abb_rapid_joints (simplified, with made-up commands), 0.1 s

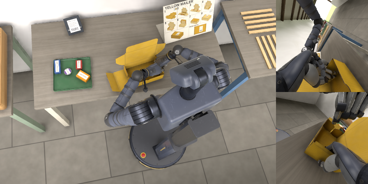R joints 21 41 -43 104 73 -63 -52, 408 -122 23, 1 4 -100, 7 100 4, 4, tips 16 39 122, 21 58 124, 4 58 123, -12 59 120, -27 60 109. L joints 15 26 -47 122 56 -53 -55, 364 -61 130, 36 -40 -84, 22 91 -34, 11, tips 17 -26 107, 18 -62 108, 6 -43 74, -10 -40 66, -21 -39 59. Torso joints 742. Base. Camera -159 426 1534, 29 -20 -94, -42 -90 6
T_ROB_R: MoveAbsJ [20.5,40.8,-43.5,103.9,72.9,-63.4,-51.7], v10, fine, tool0;
T_ROB_R: g_MoveTo 3.8;
T_ROB_R: Set_thumb [15.6,39.3,122.5];
T_ROB_R: Set_index [21.1,57.8,123.6];
T_ROB_R: Set_middle [3.9,58.4,122.8];
T_ROB_R: Set_ring [-12.2,58.5,120.5];
T_ROB_R: Set_little [-27.4,60.1,108.8];
T_ROB_L: MoveAbsJ [15.2,25.8,-47.1,121.7,55.8,-52.7,-55.2], v10, fine, tool0;
T_ROB_L: g_MoveTo 11.1;
T_ROB_L: Set_thumb [17.1,-26.5,106.7];
T_ROB_L: Set_index [18.0,-61.8,107.8];
T_ROB_L: Set_middle [6.4,-43.4,74.3];
T_ROB_L: Set_ring [-9.8,-39.8,65.6];
T_ROB_L: Set_little [-21.4,-39.4,59.4];
Set_torso [741.7];
Set_base [0.0,0.0,0.0];

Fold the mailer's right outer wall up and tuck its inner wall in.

T_ROB_R: MoveAbsJ [20.2,40.5,-43.7,102.7,72.9,-63.0,-52.5], v50, fine, tool0;
T_ROB_R: g_MoveTo 0.0;
T_ROB_R: Set_thumb [17.0,57.0,115.1];
T_ROB_R: Set_index [20.4,46.7,119.5];
T_ROB_R: Set_middle [4.4,52.2,119.9];
T_ROB_R: Set_ring [-11.6,55.1,119.7];
T_ROB_R: Set_little [-27.3,60.0,108.8];
T_ROB_L: MoveAbsJ [14.7,22.0,-48.7,120.7,50.6,-52.8,-55.0], v200, fine, tool0;
T_ROB_L: g_MoveTo 7.8;
T_ROB_L: Set_thumb [17.1,-27.5,106.7];
T_ROB_L: Set_index [18.0,-62.8,107.9];
T_ROB_L: Set_middle [6.4,-43.4,73.3];
T_ROB_L: Set_ring [-9.9,-39.8,64.6];
T_ROB_L: Set_little [-21.2,-39.4,59.2];
